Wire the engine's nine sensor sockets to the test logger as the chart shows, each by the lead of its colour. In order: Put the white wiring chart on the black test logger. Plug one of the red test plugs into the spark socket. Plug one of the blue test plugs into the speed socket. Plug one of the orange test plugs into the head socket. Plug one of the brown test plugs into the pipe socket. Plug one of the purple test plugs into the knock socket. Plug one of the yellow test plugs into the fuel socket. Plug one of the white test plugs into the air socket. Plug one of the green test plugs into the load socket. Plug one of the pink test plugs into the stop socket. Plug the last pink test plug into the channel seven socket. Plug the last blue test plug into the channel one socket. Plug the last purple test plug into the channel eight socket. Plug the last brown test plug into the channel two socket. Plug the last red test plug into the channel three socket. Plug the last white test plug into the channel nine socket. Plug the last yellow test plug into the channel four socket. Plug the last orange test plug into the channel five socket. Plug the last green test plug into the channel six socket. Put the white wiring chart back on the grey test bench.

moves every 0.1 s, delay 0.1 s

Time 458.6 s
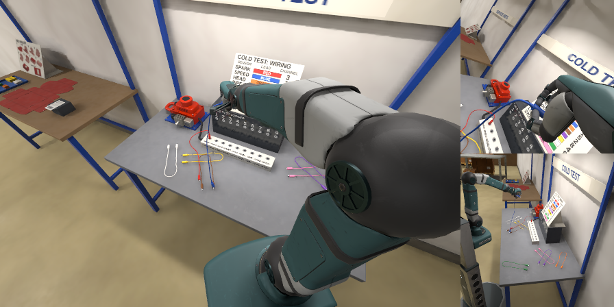C548 R494596398483590540483458589002t518534607i519557608m507545562e534529274 E485549

hold
hold
hold
hold
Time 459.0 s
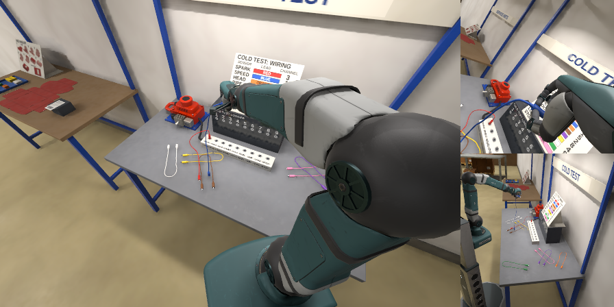C548 R494596398483590540483458589002t518534607i519557608m507545562e534529274 E485549

hold
R500509500
R500520501
R497532506499500501500
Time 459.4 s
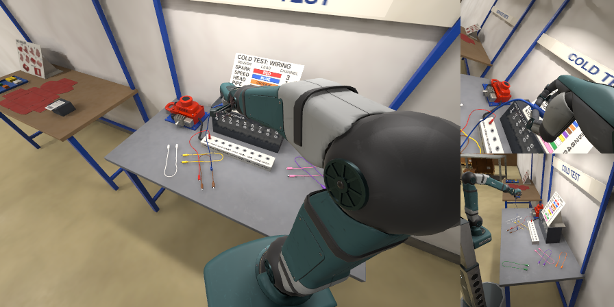C548 R494599398483590540483458589002t518534607i519557608m507545562e534529274 E485549

R493541512499501503500
R486544523500502506500
R480543533500503509500
R477543539499505513500t501508496i501491494m500500501
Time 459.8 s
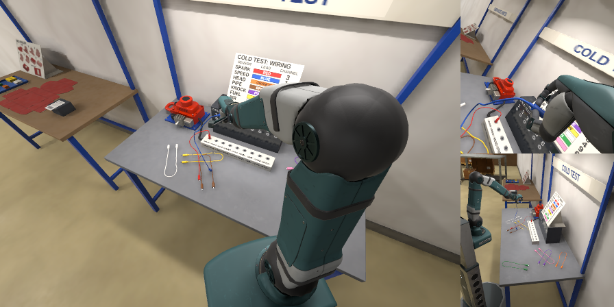C548 R490615406478589539487458590002t518534607i519557608m507545562e530530288 E485549

R477543541499507517500t501510495i501490493
R479543540500508520500t501512494i502488492
R481543539499509522500t502514494i503487492
R483543537499510524500t501515493i503486490
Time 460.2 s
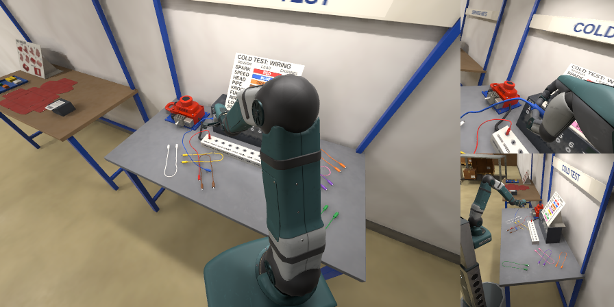C548 R480634423460582540507459591002t518534606i519557608m507545563e522540313 E485549

R485542535499510525500t502516492i504484489
R487542534499510526500
R490541534498510526500
R494538532498509526500
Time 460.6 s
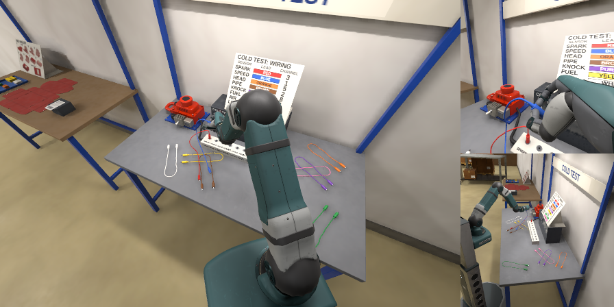C548 R472652438439565545533469589001t518535606i518557608m507545563e515558333 E485549

R499535531499509525500
R505531529499509524500
R510530527499509523500
R512537525499508522500
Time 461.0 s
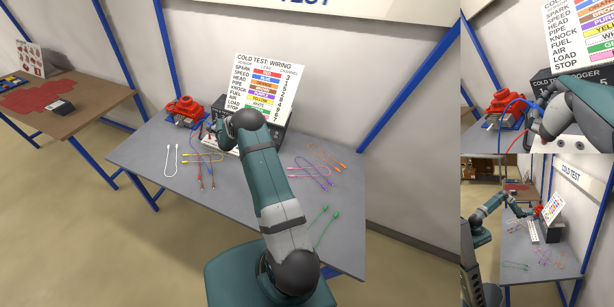C548 R471664449427545551550485585001t518535606i518557608m507545563e512578346 E485549

R512544521499507519500
R509546513500504511500
R506542505500502504500
R504533501
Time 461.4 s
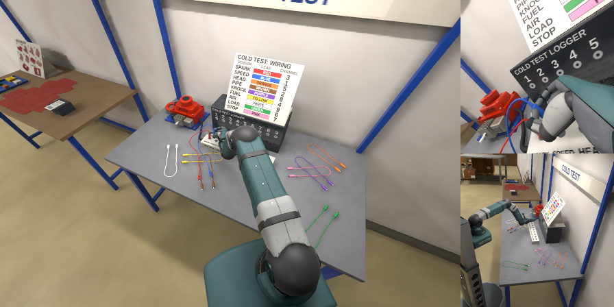C549 R474684458423526557560501580001t519535606i518557608m507545563e512599353 E485549

R502523500t501514493i504485489
R501512500t500510496i502489493m500500499
R501503501t500506498i502492495
hold
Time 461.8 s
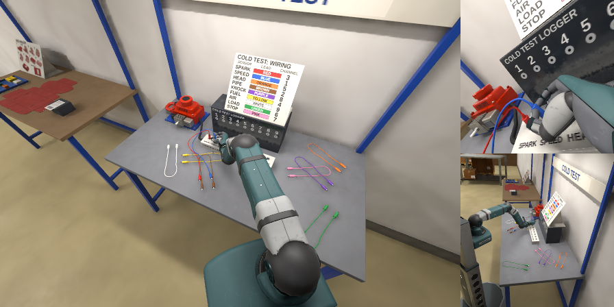C549 R475692458423526558560501580002t518535606i518557608m507545562e512609355 E485549

R501500500
Rt500507497
hold
R500500500501500500500
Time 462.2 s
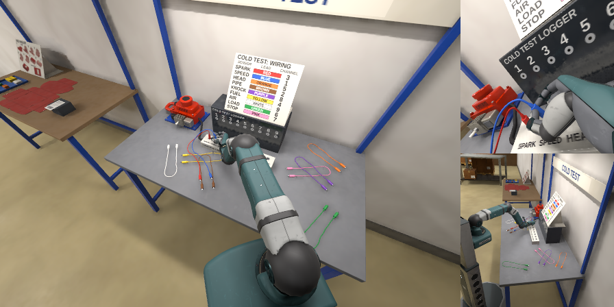C548 R475692458423526558560501580002t518534607i519557608m507545562e512609355 E485549

R500502501
R500503502501500499500
R501504502501500499500
R501505500
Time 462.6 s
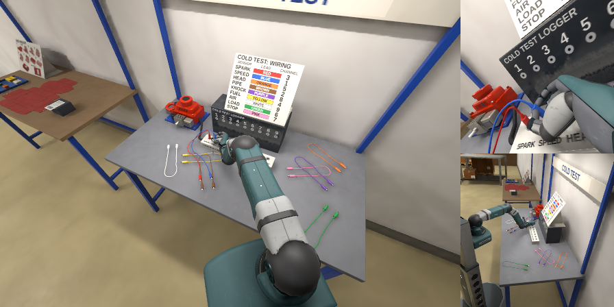C548 R475693459423526558560499580002t518534607i519557608m507545562e512611355 E485549

R500505500
R500505500
R501503498
R504503496t501508497m500500501
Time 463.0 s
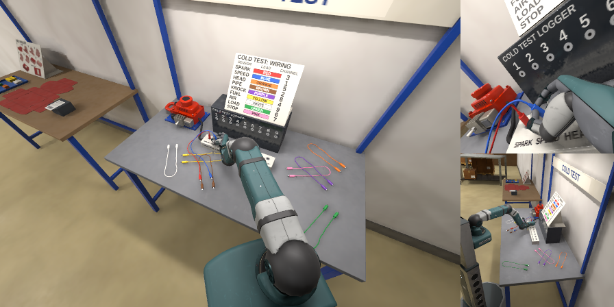C548 R475695459423526558560499580002t518534607i519557608m507545562e512613355 E485549

R505503496t501510495i501489493
R505504495t501512494i502487491
R504505495t501514493i503486490
R503505496500500500500t501515492i504485489
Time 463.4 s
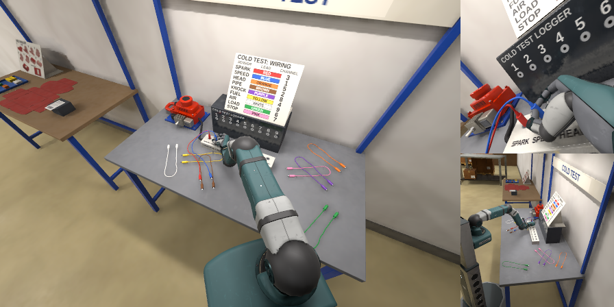C548 R476695457423526559560499580002t519534606i518557608m507545563e513612355 E485549

R502507497t501516492i504483488
R501508498
R500509498
R500508497
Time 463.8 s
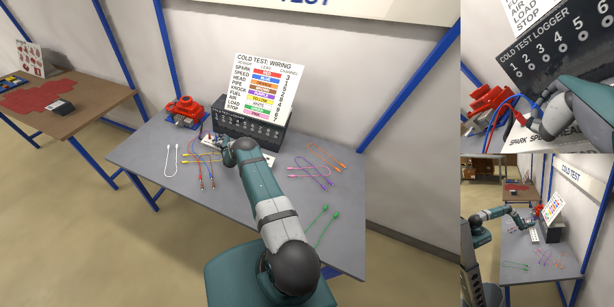C548 R477696457423525559561498580002t519535606i518557608m507545563e513613355 E485549

R501509497
R501510498
R500510498
R500509498
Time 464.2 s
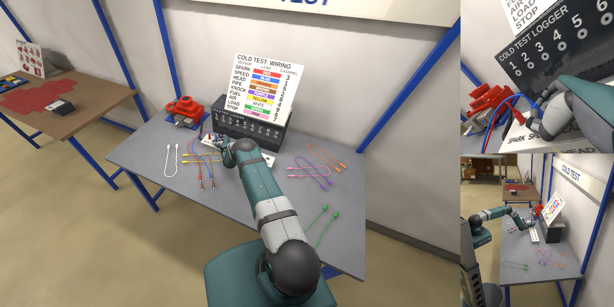C548 R477697457423525559560498580002t520535606i518557608m507545563e513614355 E485549

hold
hold
R501504498t499510495i503488492
R501501497t500502499i501497499
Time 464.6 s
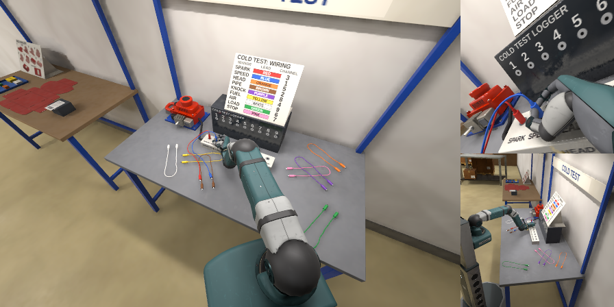C548 R476697458423525559560498580002t520535606i518557608m507545563e513615355 E485549

R500500498t500498500i500501500
R501500497t500496500i500503500
R505495495t500494500i499508499m500500501
R510488492500501500500t499492501i499510499m500499505
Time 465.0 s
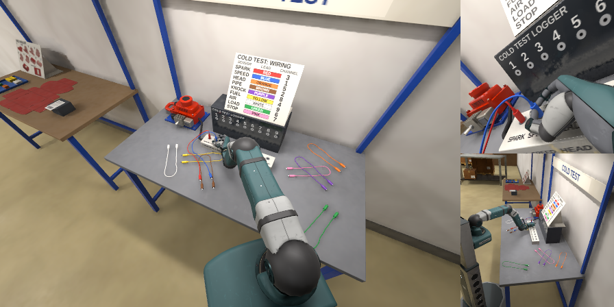C548 R477697456423526559560499580005t520532606i518559608m507545563e513613355 E485549

R514476490500502500500t498496500i499507499m500498507
R516467488t498499500i499502500m500498508
R518463486499502497500i500499500m500500506
R520466484498501492500m500500504
